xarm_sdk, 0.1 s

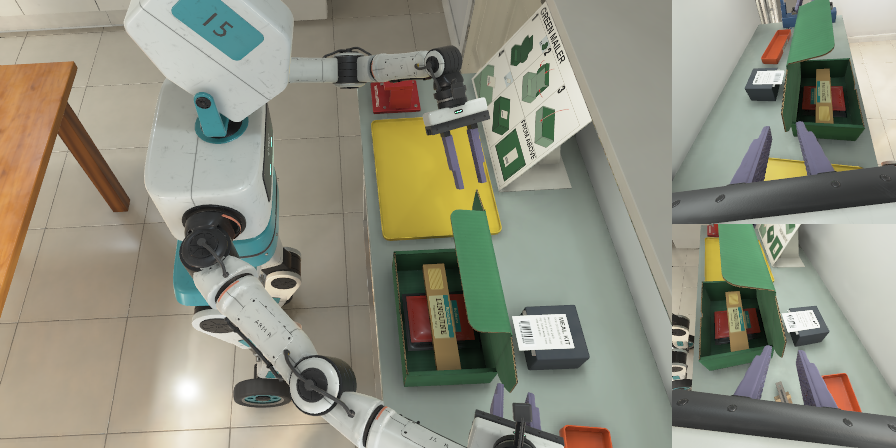R 568 -482 225, 30 64 -70, 93 -37 5, 40. L 572 -16 222, 21 -72 -66, -97 -24 -5, 40. Base. Camera 288 -706 1179, -1 53 -85, 100 -4 -4
right.set_servo_cartesian([568.0, -482.2, 225.3, 175.8, -45.1, 71.0])
right.set_gripper_position(266)
left.set_servo_cartesian([572.1, -16.3, 221.6, -175.9, -48.7, -79.0])
left.set_gripper_position(266)
base.move(0.0, 0.0, 0.0)

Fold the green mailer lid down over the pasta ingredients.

right.set_servo_cartesian([572.2, -464.3, 212.4, 175.8, -45.1, 70.0])
right.set_gripper_position(206)
left.set_servo_cartesian([573.5, -34.7, 212.1, -175.4, -48.7, -77.9])
left.set_gripper_position(193)
